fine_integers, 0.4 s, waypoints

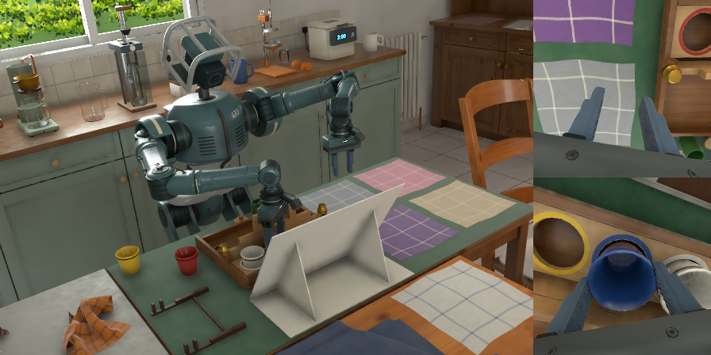R 531 -81 88, 0 0 -100, 50 -87 0, 67. L 477 226 190, 0 0 -100, -25 -97 0, 39. Base. Camera 1704 -822 901, -78 48 -41, 56 82 -9
53140,-8146,8789,30325,8153,32,6688,47716,22626,18988,31162,-3916,-49,3935,0,0,0

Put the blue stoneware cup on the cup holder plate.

53140,-8146,7389,30331,8151,1,6404,47703,22569,18945,31160,-3916,-48,3935,-8,57,-7
